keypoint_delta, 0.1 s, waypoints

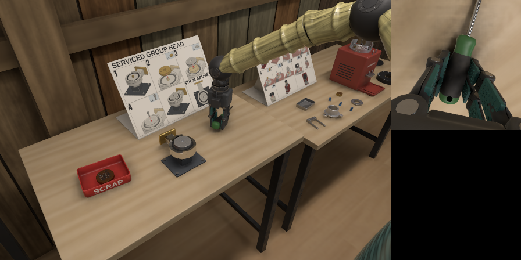R 82 680 920, 1 100 0, 90 0 -43, 31. Camera 704, -1 62 79, 100 2 0

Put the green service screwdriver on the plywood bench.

R500501500482501507517501490
